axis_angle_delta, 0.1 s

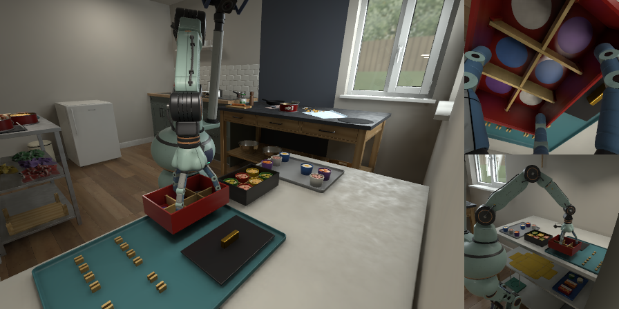R 410 -338 872, 0 -1 -100, 100 2 0, 141, tips 0 -77 148, 70 38 148, -70 38 147. Base. Camera 882 -679 1194, -64 69 -33, 73 68 0

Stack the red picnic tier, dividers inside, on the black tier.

position: 0.1 2.8 3.7; rotation: 0.28 0.94 0.18 0.2; gripper: 14.2; thumb: 0.0 -1.6 -0.6; index: 0.5 1.0 -0.4; middle: -0.5 1.0 -0.4
base: 0.0 0.0 0.0
